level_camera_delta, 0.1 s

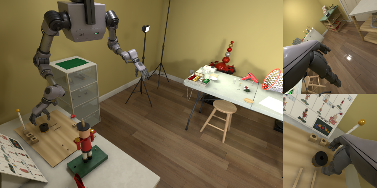R -630 814 909, 0 100 0, -77 0 -64, 68, tips 15 5 124, 24 89 125, 5 89 125, -11 40 66, -27 38 59. L 41 659 1387, 15 99 1, -64 9 76, 96, tips 15 12 123, 26 -105 124, 5 -106 125, -16 -106 122, -40 -102 103. Base. Camera 898, 4 51 86, 100 -7 0

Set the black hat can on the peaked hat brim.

R501503500500500500499t500500500i500500500m500500500r500501500l500500500 L500500500 B500500500
